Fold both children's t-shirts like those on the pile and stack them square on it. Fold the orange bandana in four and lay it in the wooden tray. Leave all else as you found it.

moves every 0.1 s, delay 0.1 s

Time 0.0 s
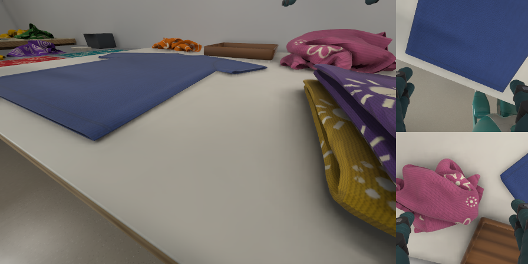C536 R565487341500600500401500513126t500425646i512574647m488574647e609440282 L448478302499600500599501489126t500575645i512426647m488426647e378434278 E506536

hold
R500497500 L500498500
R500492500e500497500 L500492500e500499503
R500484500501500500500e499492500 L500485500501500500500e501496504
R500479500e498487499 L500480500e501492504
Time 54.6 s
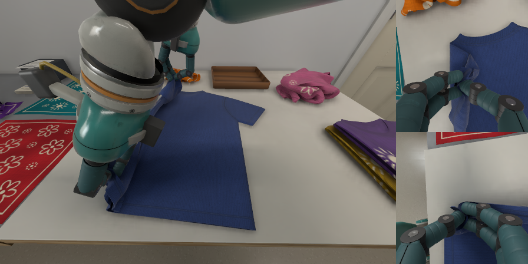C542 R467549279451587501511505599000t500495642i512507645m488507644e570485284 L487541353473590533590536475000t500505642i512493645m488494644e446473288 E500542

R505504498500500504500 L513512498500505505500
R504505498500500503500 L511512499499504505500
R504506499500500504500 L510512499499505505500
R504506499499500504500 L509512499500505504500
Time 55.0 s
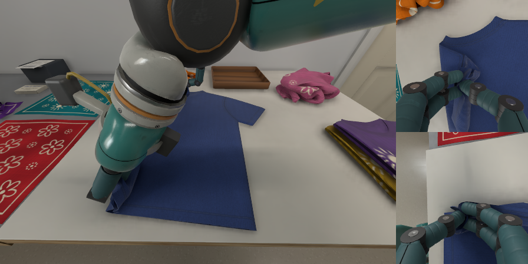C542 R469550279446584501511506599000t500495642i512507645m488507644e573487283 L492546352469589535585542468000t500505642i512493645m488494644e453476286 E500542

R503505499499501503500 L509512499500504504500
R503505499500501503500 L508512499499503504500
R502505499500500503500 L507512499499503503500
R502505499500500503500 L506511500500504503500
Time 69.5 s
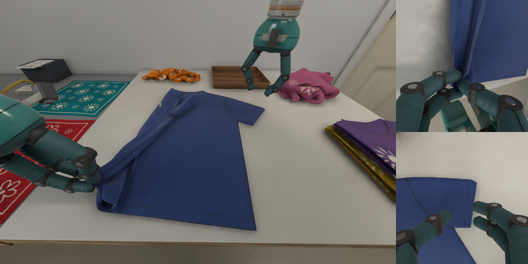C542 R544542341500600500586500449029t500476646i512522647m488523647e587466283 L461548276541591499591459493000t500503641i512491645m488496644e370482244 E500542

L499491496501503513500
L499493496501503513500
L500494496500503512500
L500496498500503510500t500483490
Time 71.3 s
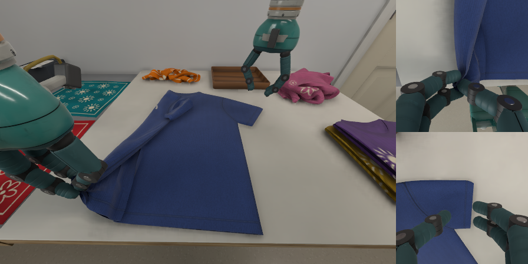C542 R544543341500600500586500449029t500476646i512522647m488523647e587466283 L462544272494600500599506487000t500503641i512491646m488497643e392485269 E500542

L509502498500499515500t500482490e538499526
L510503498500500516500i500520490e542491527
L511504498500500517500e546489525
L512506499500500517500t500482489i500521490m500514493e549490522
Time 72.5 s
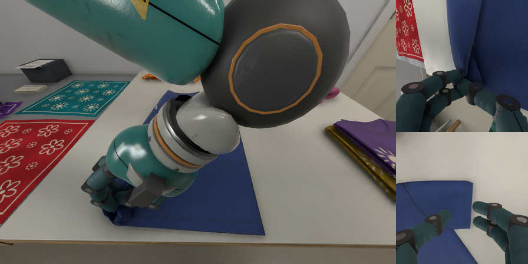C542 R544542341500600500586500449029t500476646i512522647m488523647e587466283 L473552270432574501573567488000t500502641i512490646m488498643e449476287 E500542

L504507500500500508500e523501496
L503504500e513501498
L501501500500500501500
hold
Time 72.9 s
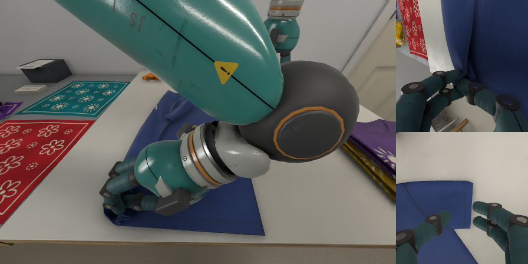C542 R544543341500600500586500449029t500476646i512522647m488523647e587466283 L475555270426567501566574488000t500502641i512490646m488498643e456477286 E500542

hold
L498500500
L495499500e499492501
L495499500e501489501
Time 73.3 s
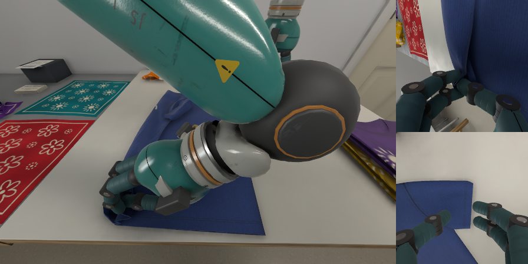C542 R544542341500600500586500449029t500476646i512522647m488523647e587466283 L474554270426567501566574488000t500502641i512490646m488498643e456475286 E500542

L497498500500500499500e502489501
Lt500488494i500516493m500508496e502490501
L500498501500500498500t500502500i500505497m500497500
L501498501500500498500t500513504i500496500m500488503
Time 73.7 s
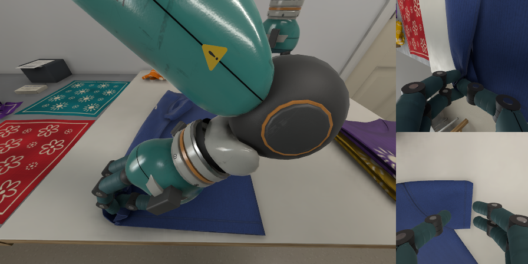C542 R544543341500600500586500449029t500476646i512522647m488523647e587466283 L473554270426567501567573488000t500502642i512490646m488498643e456472286 E500542

L500498500500500498500i500497500
L501498500500500498500t500518504i500490501m500483503
L501498500500500498500t500508501i500495500m500492501
L501498500500500498500t500508500i500492500m500492500
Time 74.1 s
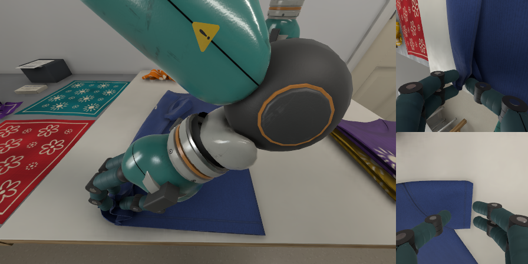C542 R544543341500600500586500449029t500476646i512522647m488523647e587466283 L473553270428570501569571488011t500515645i512487646m488487646e455470287 E500542

L502498500500500498500t500503500i500496500m500497500
L503497500500500496500t500504500i500495500m500496500
L504495500500500495500t500503500i500496500m500497500
L508492500500500494500
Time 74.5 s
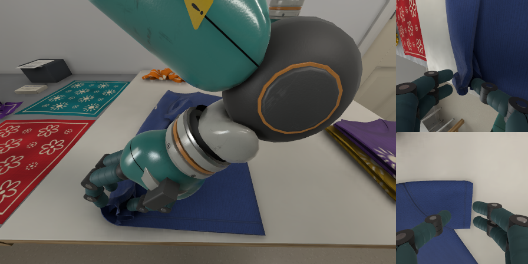C542 R544543341500600500586500449029t500476646i512522647m488523647e587466282 L474552270431573501572568488025t500522646i512480647m488480646e453469287 E500542

L511491500500500493500t500502500m500498500
L513490500500500492500
L515490500500500491500
L515490500500500488500
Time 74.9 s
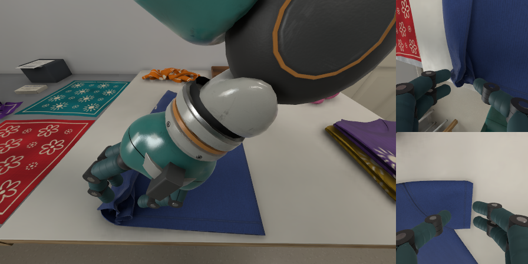C542 R544543341500600500586500449029t500476646i512522647m488523647e587466283 L479548270440580501579560488030t500524646i512477646m488477646e451465288 E500542

L513491500500500485500
L513491501500500484500e479488501
L514491502500500483500
L515491502499500483500
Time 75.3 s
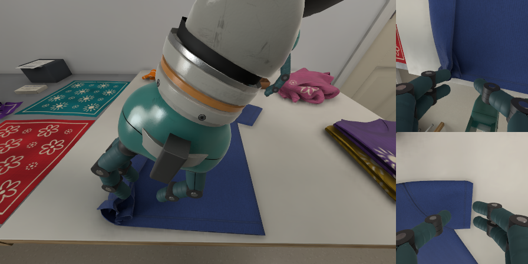C542 R544543341500600500586500449029t500476646i512522647m488523647e587466282 L485544270458591501590542488031t500525646i512477646m488477647e444460288 E500542

L516492502499500483500
L516493502500500483500
L516493503500500483500
L517493503500500483500
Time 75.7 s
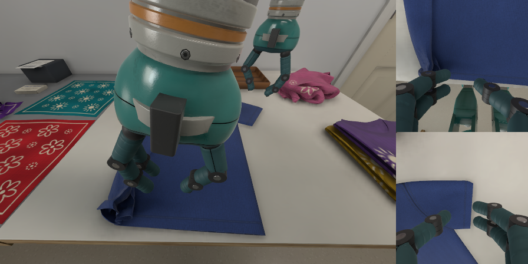C542 R544543341500600500586500449029t500476646i512522647m488523647e587466282 L494540271486599500598514488031t500525646i512477646m488477647e431459288 E500542

L518493503500500483500
L519493504500500483500
L518494504500500484500
L511496502500500490500
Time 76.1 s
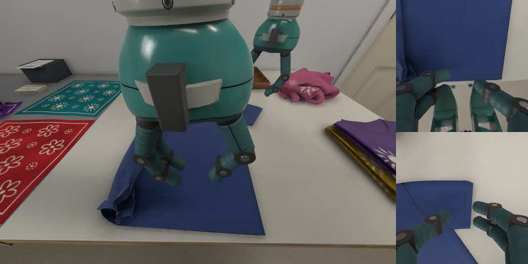C542 R544543341500600500586500449029t500476646i512522647m488523647e587466282 L502538272509600500599491488031t500525646i512477646m488477647e425461287 E500542

hold
L501500500
hold
L498500500
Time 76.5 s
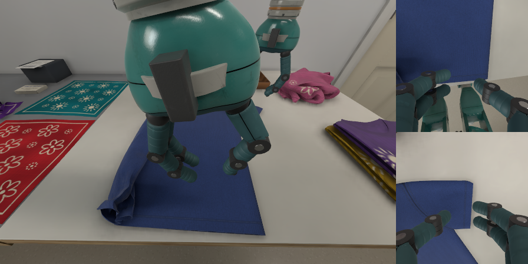C542 R544542341500600500586500449029t500476646i512522647m488523647e587466282 L505536273518598500598483488031t500525646i512477646m488477647e422462286 E500542

L490500499500500498500
L481501498500499497500
L475501498499499496500
L471501498499500495500
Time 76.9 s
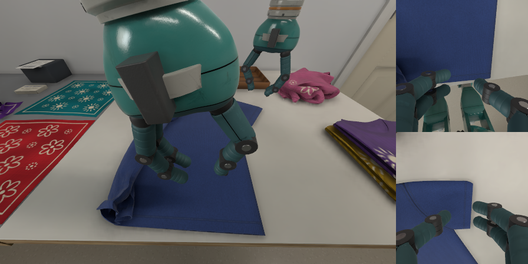C542 R544543341500600500586500449029t500476646i512522647m488523647e587466282 L501537273520598500597480488031t500525646i512477646m488477647e416463285 E500542

L468501498500500494500
L466502497500499493500e453498474
L466503497500499493500e455496471
L467504498500499494500
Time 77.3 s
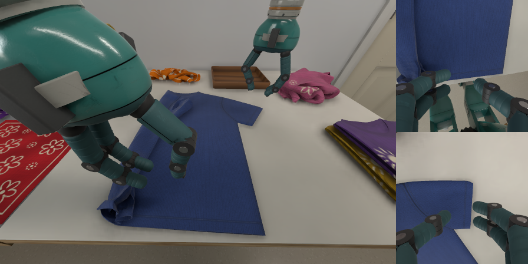C542 R544543341500600500586500449029t500476646i512522647m488523647e587466282 L487537272529596500595471489031t500525646i512477646m488477647e397463276 E500542

L472508498
L477513498
L481516499
L485515500
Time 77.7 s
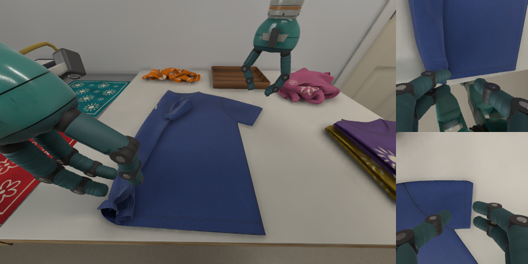C542 R544542341500600500586500449029t500476646i512522647m488523647e587466283 L475541271534594500594466490031t500525646i512477646m488477647e383463265 E500542

L491509500
hold
hold
hold
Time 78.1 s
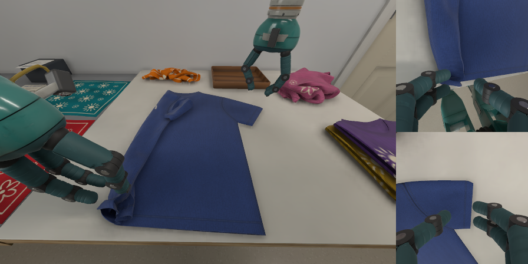C542 R544542341500600500586500449029t500476646i512522647m488523647e587466283 L470545271534594500594466490031t500525646i512477646m488477647e380464261 E500542

hold
L502502500
L503504500
L504506500
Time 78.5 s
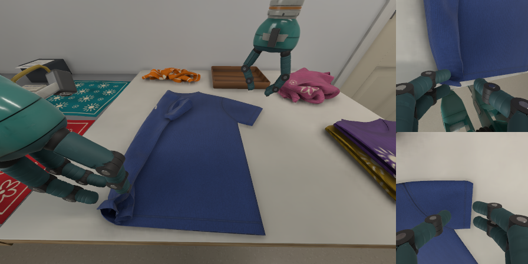C542 R544542341500600500586500449029t500476646i512522647m488523647e587466283 L471545271534594500594466490031t500525646i512477646m488477647e381465262 E500542

L504506499
L505507499
L506508500
L507508500
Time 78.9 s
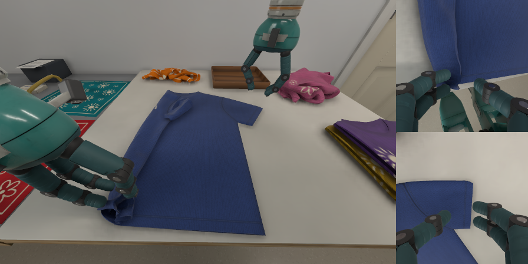C542 R544542341500600500586500449029t500476646i512522647m488523647e587466283 L473548271534594500594466490031t500525646i512477646m488477647e382468264 E500542

L508507500500501500500
L507507499
L507507499
L507506500
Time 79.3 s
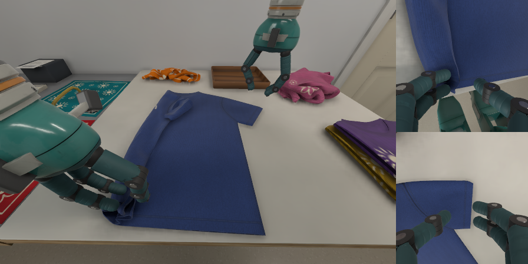C542 R544542341500600500586500449029t500476646i512522647m488523647e587466283 L476551271534594499594466490031t500525646i512477646m488477647e386472267 E500542

L507505500
L506504500
L505503499
hold
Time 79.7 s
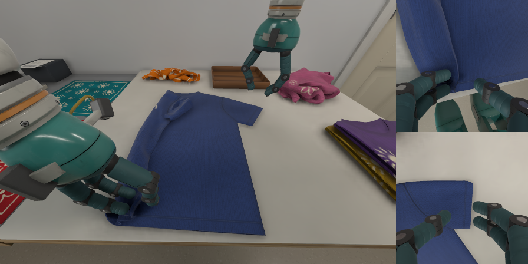C542 R544542341500600500586500449029t500476646i512522647m488523647e587466283 L479553271534594500594466490031t500525646i512477646m488477647e388474268 E500542

hold
L500500500
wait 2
L500501500
L501502500
L501503500e502499502
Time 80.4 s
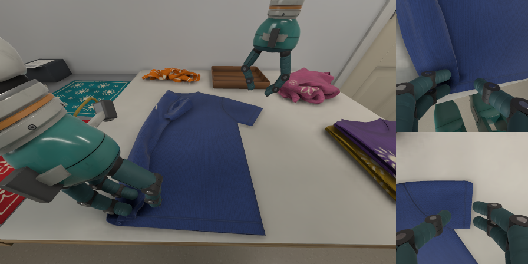C542 R544542341500600500586500449029t500476646i512522647m488523647e587466283 L480554271534594500594466490031t500525646i512477646m488477647e388475268 E500542

L501504500
L501503500
L500503500
Li500499500
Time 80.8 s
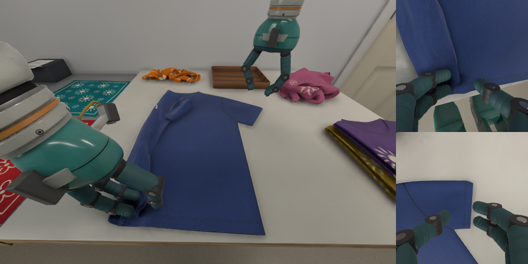C542 R544542341500600500586500449029t500476646i512522647m488523647e587466283 L480555271534594500594466490030t500525646i512477646m488478646e389475269 E500542

hold
Lm500498501
Li500499501
L501499500t500499500
R500501501500501500500 L504489500500500503500i500500501m500499501
R500503501t500501500m500499500 L509478500500500506500m500499501
R501505501500501500500 L515477500500500507500t500496499i500504499m500503500
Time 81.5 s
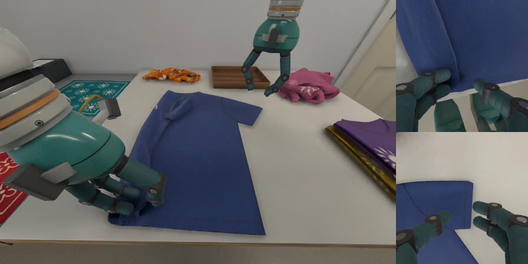C542 R544543341500600500586500448029t500476646i512522647m488523647e587466283 L481552271531595500595469490030t500524646i512477647m488477647e391474270 E500542

R502506501500502500500 L522482500500499508500t500499500i500502500m500501500
R501507501 L534489499500499510500m500502500e553493529
R501507501500502500500i500499500m500499500 L545493498500499511500i500501500e569495531
R501507501500502500500 L551496497500499511500t500499500e575498525
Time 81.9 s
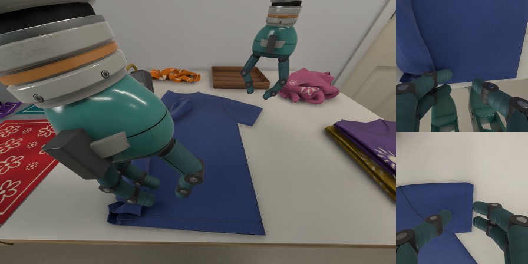C542 R545546342500600500585500447028t500477646i512522647m488522647e586468283 L493545270518598500598482490027t500522645i512479647m488478647e407470280 E500542

R501509501500502500500 L551499497500499510500e573501517
R500505502 L545504498500500508500m500501500e562503508
R500506501500501500500t500501500i500499500m500499500 L537510498500500505500e549507502
R500504501500502500500 L529513499500500503500
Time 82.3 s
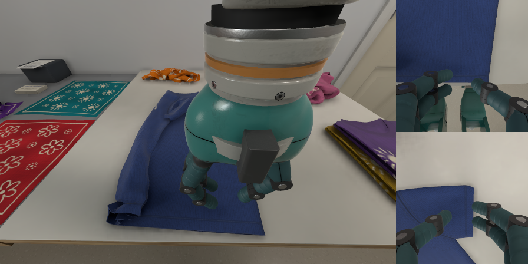C542 R545549342500600500583500444027t500477646i512521647m488521647e585470283 L513546268504600500600496491025t500522645i512479647m488479647e438470288 E500542

R500504500 L523514499500500503500
R500502500 L513509500
L504503500
hold
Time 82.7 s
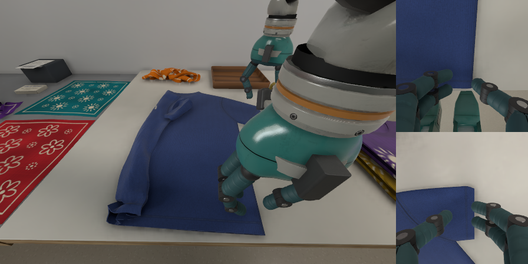C542 R545550342500600500582500443025t500478646i512521647m488520647e585471283 L521550268500600500600500492025t500522645i512479647m488479647e451473287 E500542

L500500500
R501501500
R500503500 L499502500
R499505501 L498505499500500501500
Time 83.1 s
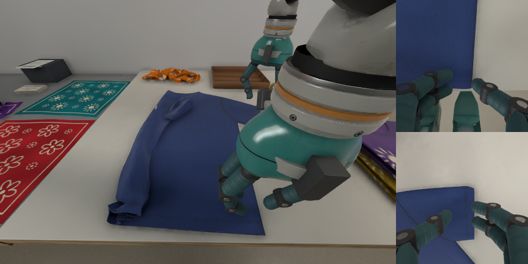C542 R545550342500600500582500443025t500478646i512521647m488520647e585471283 L521550268500600500600500492025t500522645i512479647m488479647e451473287 E500542

R498507501499500499500 L497507498
R499508501 L498508498500500501500
R499510501499500499500 L498510499500500501500
R499510501499500498500 L498510500501500501500
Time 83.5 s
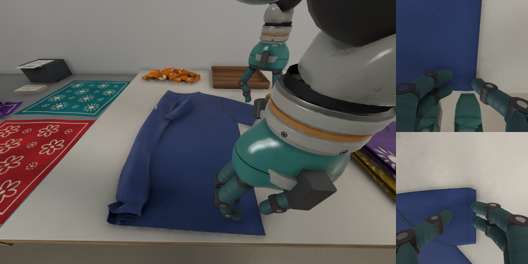C542 R545554343501600499582498443025t500478646i512521647m488520647e583473283 L520554267499600500600501492025t500522645i512479647m488479647e451475287 E500542

R499510500 L499509500501500501500
R500509500 L500509500500500501500
R500508500 L500508500
R500507500 L500506500
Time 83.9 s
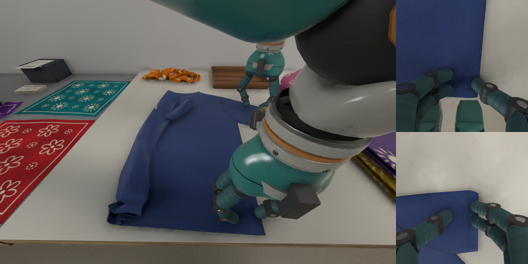C542 R545558343503600498582496443025t500478646i512521647m488520647e580475284 L520558267497600500600503492025t500521645i512479647m488479647e452477286 E500542

hold
L500505500
hold
Lt500501501
Ri500499500
R500502500t500503499i500497499m500497499 L499505500t500495499i500505499m500505499
R499502501t500508498i500494498m500494498 L498505500t500488496i500510497m500510497
